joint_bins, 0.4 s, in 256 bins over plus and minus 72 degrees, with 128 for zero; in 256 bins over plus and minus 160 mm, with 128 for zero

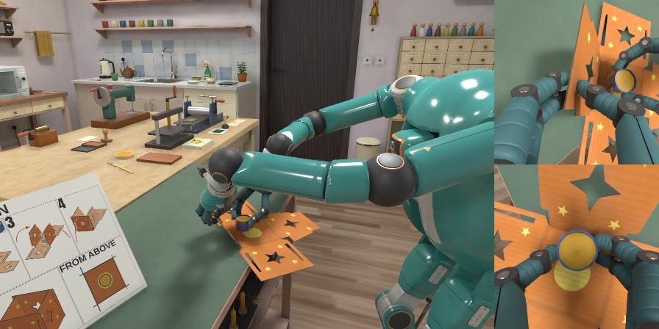R joints 73 40 -60 92 -127 57 -65, 593 -9 853, 46 41 -79, 67 -74 1, 38, tips 0 -28 146, 12 27 146, -12 28 146. L joints 84 34 -52 47 -80 68 -127, 672 66 905, 14 -60 -79, -85 -48 21, 0, tips 0 7 144, 12 -7 147, -12 -5 146. Torso joints 457. Base. Camera 631 859 1319, -5 -94 -33, -100 5 0

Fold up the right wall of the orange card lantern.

128 128 128 128 128 128 128 48 128 128 128 128 128 128 128 128 128 131 123 127 124 127 130 102 0 128 128 128 128 129 127 128 128 128 128 128 128 128
